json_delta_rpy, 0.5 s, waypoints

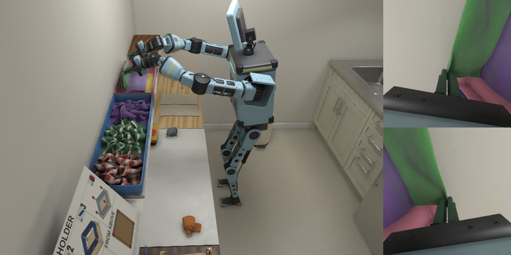R 778 -124 553, 91 0 -42, 42 -2 91, 5. L 778 107 555, 92 -1 -40, -40 1 -92, 5. Base. Camera 467 1660 1348, -5 -78 -62, -100 5 2

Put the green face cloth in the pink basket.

{"right": {"position": {"x": -13.1, "y": 0.5, "z": -8.0}, "rotation": {"roll": 0.0, "pitch": 2.1, "yaw": 0.0}, "grip": 0.05}, "left": {"position": {"x": -13.2, "y": 0.7, "z": -8.6}, "rotation": {"roll": 0.0, "pitch": 2.2, "yaw": 0.0}, "grip": 0.05}, "base": {"forward": -0.2, "left": 0.0, "turn_left": 0.0}}
